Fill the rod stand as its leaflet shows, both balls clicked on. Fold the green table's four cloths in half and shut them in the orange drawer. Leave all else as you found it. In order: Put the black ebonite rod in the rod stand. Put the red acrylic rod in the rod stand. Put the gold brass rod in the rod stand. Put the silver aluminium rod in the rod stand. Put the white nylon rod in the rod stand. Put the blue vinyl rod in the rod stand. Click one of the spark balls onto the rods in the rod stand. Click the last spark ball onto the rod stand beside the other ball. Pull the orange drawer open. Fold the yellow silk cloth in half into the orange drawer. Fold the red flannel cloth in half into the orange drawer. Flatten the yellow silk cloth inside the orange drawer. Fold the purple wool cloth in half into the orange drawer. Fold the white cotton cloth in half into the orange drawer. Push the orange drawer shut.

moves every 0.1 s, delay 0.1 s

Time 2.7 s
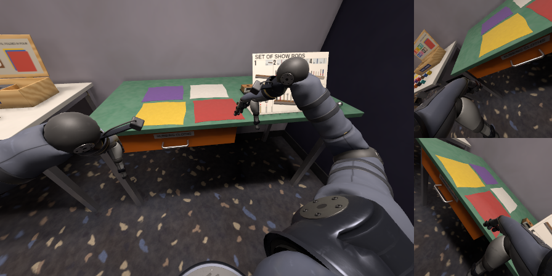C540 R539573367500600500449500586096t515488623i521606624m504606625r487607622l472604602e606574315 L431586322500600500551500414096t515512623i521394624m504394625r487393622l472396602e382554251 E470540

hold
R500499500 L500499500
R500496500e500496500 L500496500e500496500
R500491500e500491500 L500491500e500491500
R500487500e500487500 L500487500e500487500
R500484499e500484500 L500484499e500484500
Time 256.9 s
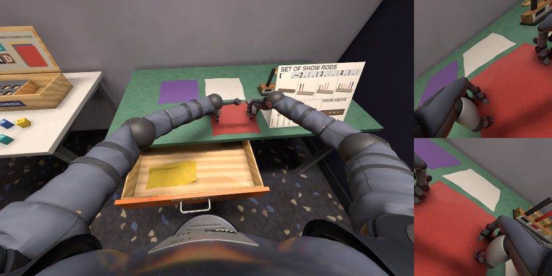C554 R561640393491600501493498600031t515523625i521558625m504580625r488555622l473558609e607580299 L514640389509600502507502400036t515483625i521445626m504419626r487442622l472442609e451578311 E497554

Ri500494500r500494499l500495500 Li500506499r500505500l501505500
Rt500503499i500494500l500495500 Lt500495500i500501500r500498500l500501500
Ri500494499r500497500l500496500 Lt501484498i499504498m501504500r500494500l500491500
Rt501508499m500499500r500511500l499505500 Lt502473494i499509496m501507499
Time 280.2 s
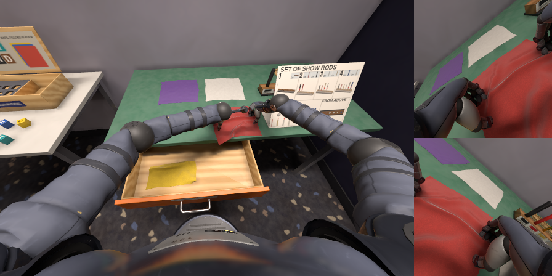C554 R565640387497600501483498599042t515514624i521571625m504572625r488571621l473573609e611580295 L515640376503600502519501402038t514483625i521432625m504429626r488430622l473427609e449581310 E497554

Rt503529491i499487497m500492499r500496500l499496500 Lt503472491m501509498r500504500l500504500
Ri500491498m500492499r500495500l499495500 Lt501487496i500509498m500509499r500505500l500505500
Rt500504499i500494499m500494500r500494500l500494500 Lt500499501i500504500r500505500l500505500
Rt499499502i500496500r500495500l500495500 Lt499505503i500502501m500506500r500505500l500505500
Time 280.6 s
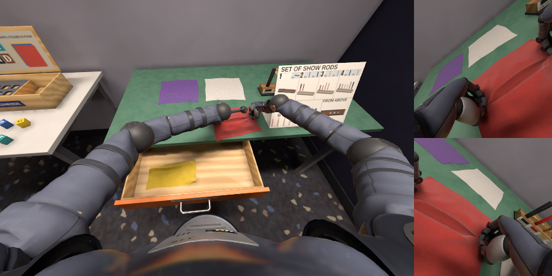C554 R565641387497600502483498598002t517545618i520560623m504565623r488566621l472568609e611580294 L515641376502600503519502402000t517452617i520444622m505434623r488436622l472433609e449581309 E497554

Rt499496503i500497500m500497501r500495500l500495500 Lt499508504i500500501r500505500l500505500
Rt499494503i500499501m500498501r500496500l500496500 Lt499509504m500503501l500504500
Ri500499501r500496500l500496500 Li500500501r500503499l500503500
Rt499495502i500500501r500497500 Lt499506502i500499501l500502500
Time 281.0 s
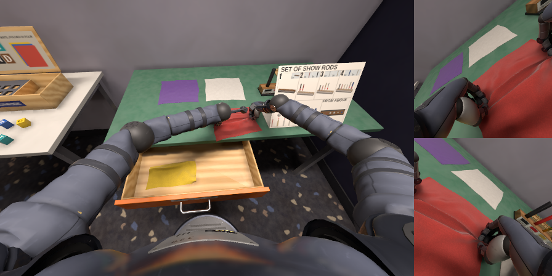C554 R565641388497600502483498598004t516540621i521558624m504561624r488559621l472561609e611580294 L515641376502600503519503402004t516459621i521444623m504437624r488442622l472440609e449581309 E497554

Rt499496502i500501501m500499501l500498500 Lt499505502i500498501r500502500
Rt500496502r500498500 Lt499506502l500501500
Rl500498500
Rt500497501m500498500r500498500 Lt500505501r500501500l500501500
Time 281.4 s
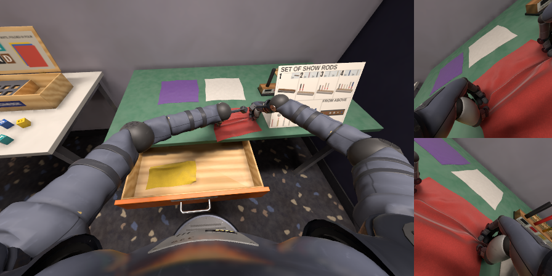C554 R565641388497600502483497598008t515537623i521558625m504561625r488556622l472558609e611580294 L515640376502600503519503402008t515463622i521442624m504437625r488444622l472442609e449581309 E497554

Rl500498500 Lt500505501
Rt500496501 Li500499501
Rr500499500 Lt500505502
hold
